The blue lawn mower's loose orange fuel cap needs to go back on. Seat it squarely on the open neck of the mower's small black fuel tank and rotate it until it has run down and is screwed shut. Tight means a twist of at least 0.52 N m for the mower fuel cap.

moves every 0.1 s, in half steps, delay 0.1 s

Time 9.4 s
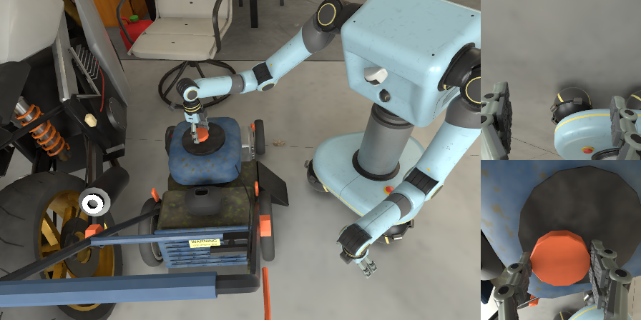C550 R441726473500600500529500596065e510688509 L574760353521596516441500580104e626710391

R512504388498484500500
R510502399500484500500
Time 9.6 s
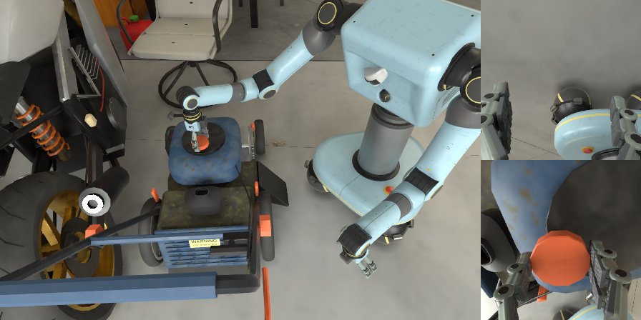C550 R442726462500600500523500597065e510689499 L574760353521596516441500580104e626710391

R508502416500488500500
R507500443500492500500
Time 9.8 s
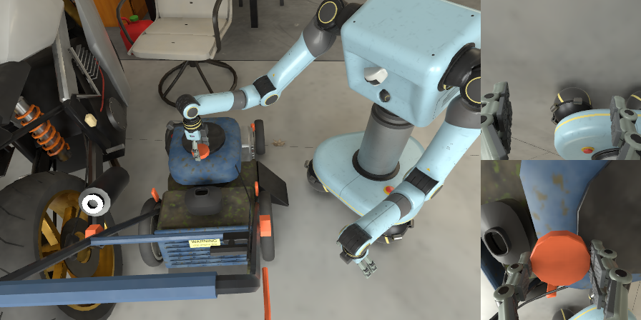C550 R443727449501600500517500599065e511688486 L574760353521596516441500580104e626710391

R504500474
hold
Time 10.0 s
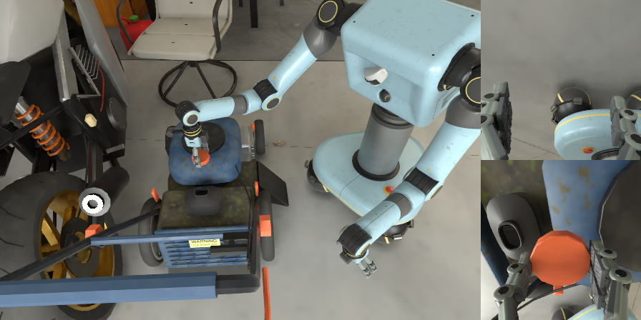C550 R444727445501600501515499599065e511688483 L574760353521596516441500580104e626710391

hold
R500498500
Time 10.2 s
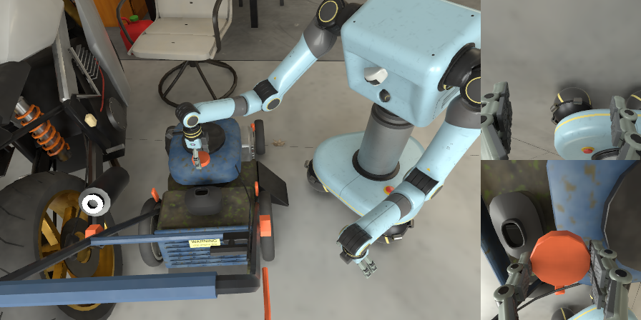C550 R444727444500600500514500599065e511688483 L574760353521596516441500580104e626710391

hold
hold
R500498500
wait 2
R499502480 L500498500
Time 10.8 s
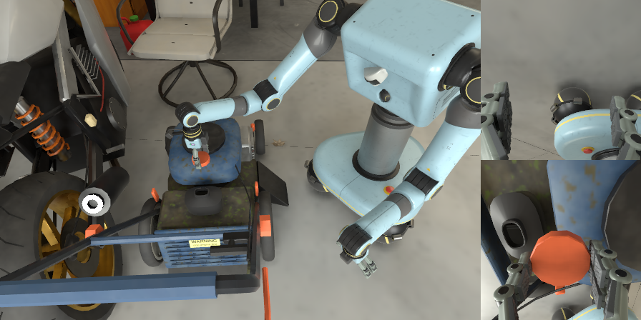C550 R444727444500600500514500599065e511688483 L574760353521596516440500580104e626710391

R497506455
R493512428
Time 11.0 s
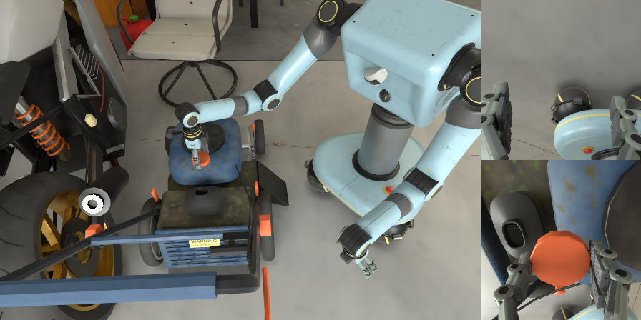C550 R444727443501600500514500599065e511687482 L574760353521596516441500580104e626710391

R492520417
R492536417
